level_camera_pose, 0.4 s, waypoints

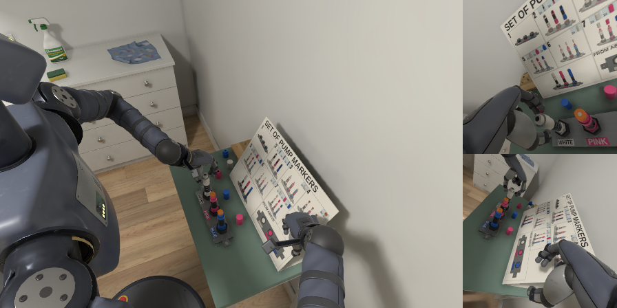R 142 727 356, 0 100 0, -8 0 100, 45, tips 15 16 124, 23 77 125, 6 77 125, -10 40 66, -22 40 60. L -110 804 638, 0 100 0, -73 0 -68, 36, tips 15 -21 125, 23 -72 126, 7 -72 126, -10 -40 66, -21 -39 59. Camera 929, -2 73 68, 100 3 0
R535682339500600500492500600045t500500500i500500500m500500500r500500500l500500500 L472701410500600500427500432036t500500500i500500500m500500500r500500500l500500500

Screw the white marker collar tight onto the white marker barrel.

Rl500500499 L472701410500600500426500432023t500494500i501507500m500506500l500499499
